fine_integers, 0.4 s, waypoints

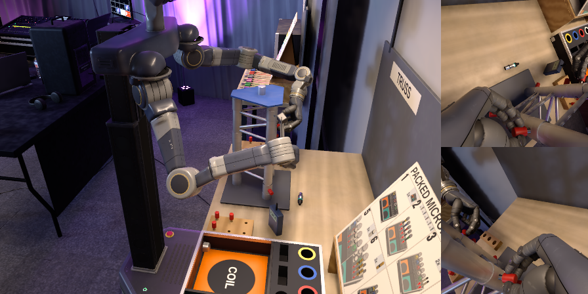R 470 -124 234, -55 66 -52, 83 49 -26, 8, tips 15 35 124, 23 57 125, 6 58 125, -10 42 56, -22 41 51. L 470 99 232, -75 -54 -38, -61 36 71, 8, tips 15 -34 124, 23 -57 125, 6 -56 126, -10 -43 56, -22 -42 51. Base. Camera 497 -1200 861, -17 85 -49, 98 19 -2
46966,-12404,23420,-11946,-17659,-3378,776,1456,3478,12447,2341,5750,12510,598,5757,12548,-998,4242,5614,-2168,4144,5111,46969,9924,23168,13275,-14407,-1637,757,1503,-3394,12448,2341,-5687,12499,637,-5615,12569,-1013,-4334,5578,-2190,-4184,5055,0,0,0

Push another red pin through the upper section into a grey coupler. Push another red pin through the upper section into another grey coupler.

46516,-11636,23430,-11949,-17655,-3382,0,1488,4604,12104,2306,5153,12342,546,5151,12229,-1046,4194,5659,-2100,4059,5179,46574,9158,23185,13291,-14396,-1626,0,1505,-4499,12135,2245,-5211,12328,581,-4944,12273,-1020,-4295,5578,-2153,-4184,5053,-11,-11,1
